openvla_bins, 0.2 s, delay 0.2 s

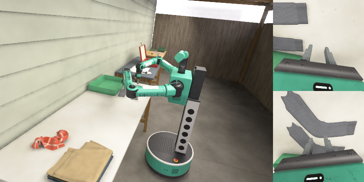R 15 -103 1997, -10 91 39, 5 40 -92, 34. L -122 -14 1764, -9 91 40, -21 37 -90, 40. Base. Camera 845, 10 -91 -40

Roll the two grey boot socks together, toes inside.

128 128 128 128 128 128 79 128 128 129 128 128 128 92 131 101 128
